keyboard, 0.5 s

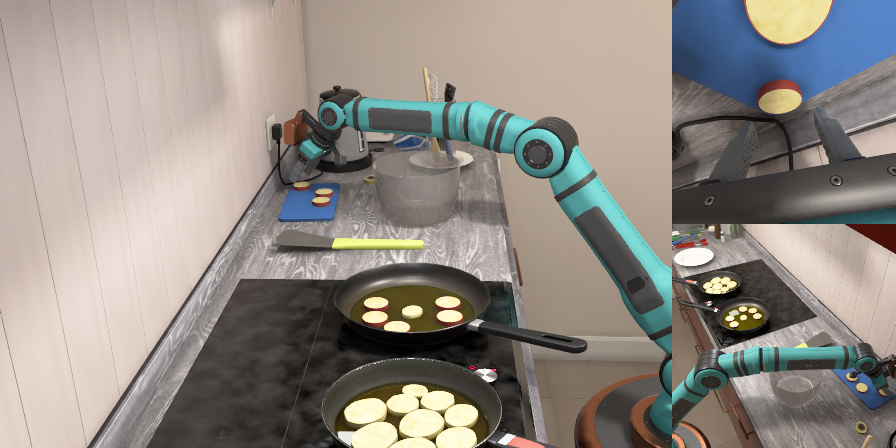R -131 670 2087, -49 81 31, -53 0 -85, 60. Camera 717, -2 37 93, 100 5 0

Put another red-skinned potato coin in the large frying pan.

> d1 f1
